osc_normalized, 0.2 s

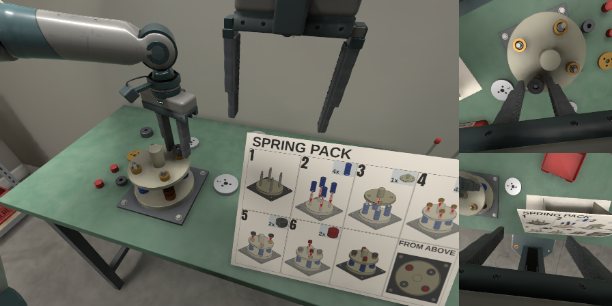R 440 44 339, 0 0 -100, 0 -100 0, 128. L 526 292 136, 0 0 -100, 23 97 0, 45. Base. Head 17 41. Camera 135 27 521, 72 22 -66, 29 -96 0

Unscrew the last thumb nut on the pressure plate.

[0.000, 0.000, 0.000, 0.000, 0.000, 0.000, -1.00, 0.005, -0.001, 0.005, -0.001, 0.002, 0.010, 0.41, 0.000, 0.000, 0.000, 0.000, 0.000]
